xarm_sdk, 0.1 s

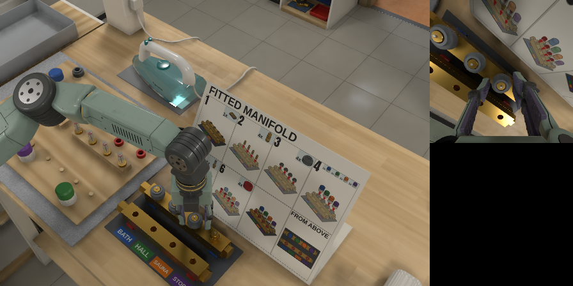R 640 -421 64, 0 0 -100, 65 -76 0, 45. Base. Camera 260 -825 981, 48 43 -76, 65 -76 -1
arm.set_servo_cartesian([639.6, -420.7, 64.4, 179.9, -0.3, 40.8])
arm.set_gripper_position(319)
base.move(0.0, 0.0, 0.0)

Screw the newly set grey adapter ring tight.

arm.set_servo_cartesian([639.5, -420.6, 64.5, 179.9, -0.3, 40.7])
arm.set_gripper_position(170)
